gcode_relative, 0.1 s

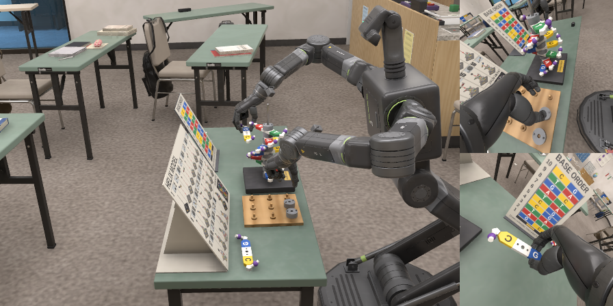R 533 -257 120, 0 0 -100, 100 6 0, 21, tips 15 29 124, 24 65 126, 7 65 126, -10 41 57, -21 41 52. L 410 159 106, -24 -19 -95, -63 77 0, 44, tips 15 -17 124, 24 -76 125, 7 -76 125, -10 -41 66, -22 -39 59. Base. Camera 553 1537 821, 2 -91 -41, -100 -1 -3

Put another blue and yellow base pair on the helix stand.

T1 G91 G1 X-5.6 Y7.3 Z17.0 A0.3 B-0.1 C3.9 S5.6
T1 M100 (little) -0.4 1.0 -1.0
T2 G91 G1 X-1.4 Y3.8 Z-9.2
